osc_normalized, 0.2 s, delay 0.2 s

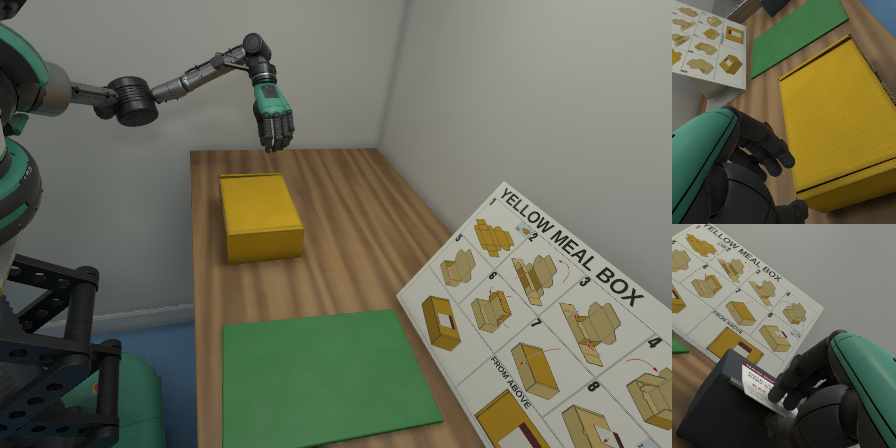R 451 -596 881, 71 12 -69, 68 11 72, 9, tips 15 35 125, 21 58 126, 4 59 126, -13 59 122, -28 61 109. L 561 207 956, 1 -7 -100, -9 99 -7, 30, tips 15 -25 124, 21 -69 125, 4 -70 125, -13 -70 122, -27 -72 110. Base. Camera 337 -627 1350, 39 72 -58, 91 -38 13

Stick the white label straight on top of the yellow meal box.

[0.000, 0.000, 0.000, 0.000, 0.000, 0.000, 1.00, 0.000, 0.001, -0.003, -0.005, 0.004, -0.001, 0.000, 0.010, -0.003, 0.000, -0.023, 0.000, -0.001, -0.039, 0.000, 0.000, 0.000, 0.000, 0.000, 0.000, 0.000, 0.38, 0.000, 0.000, 0.000, 0.000, 0.000, 0.000, 0.000, 0.000, 0.000, 0.000, 0.000, 0.000, 0.000, 0.000, 0.000, 0.000, 0.000, 0.000]
